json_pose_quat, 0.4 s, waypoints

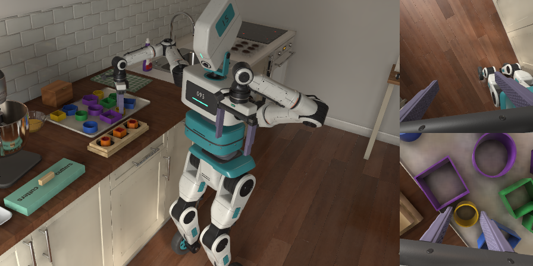R 220 -539 34, 0 0 -100, -40 -92 0, 63. L 320 361 311, 0 0 -100, 0 -100 0, 128. Base. Camera 1234 1130 1017, -61 -62 -50, -74 66 8
{"right": {"position": [0.220, -0.539, 0.034], "rotation": [0.000, -0.979, 0.203, 0.001], "gripper": 0.063}, "left": {"position": [0.320, 0.361, 0.311], "rotation": [0.000, -1.000, 0.000, 0.000], "gripper": 0.128}, "base": [0.000, 0.000, 0.000]}

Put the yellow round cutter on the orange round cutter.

{"right": {"position": [0.220, -0.540, 0.041], "gripper": 0.045}}
